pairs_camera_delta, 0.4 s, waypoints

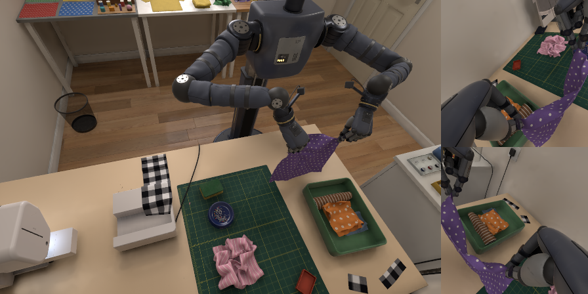R 274 1 809, 9 49 87, 65 63 -42, 0, tips 14 40 126, 17 51 125, 6 45 63, -10 43 56, -22 42 51. L 471 -33 851, -27 55 79, 19 -77 61, 0, tips 13 -42 125, 16 -53 126, 6 -45 62, -10 -43 56, -22 -42 51. Base. Camera 1677, 8 -58 -81

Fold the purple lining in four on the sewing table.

R: position x=+31 y=-4 z=+8 rotation rx=+0.7 ry=-0.1 rz=+0.2 thumb thumb_x=+5 thumb_y=+29 thumb_z=-12 index index_x=+5 index_y=-25 index_z=-12 middle middle_x=+0 middle_y=+0 middle_z=+1 ring ring_x=+0 ring_y=+0 ring_z=+0 little little_x=+0 little_y=+0 little_z=+0 | L: position x=+37 y=-5 z=+10 rotation rx=+0.7 ry=-0.4 rz=-0.3 grip=+1 thumb thumb_x=+5 thumb_y=-24 thumb_z=-10 index index_x=+5 index_y=+25 index_z=-12 middle middle_x=+0 middle_y=+1 middle_z=+1 ring ring_x=+0 ring_y=+0 ring_z=+0 little little_x=+0 little_y=+1 little_z=+0 | base forward=+0 left=+0 turn_left=+0.0
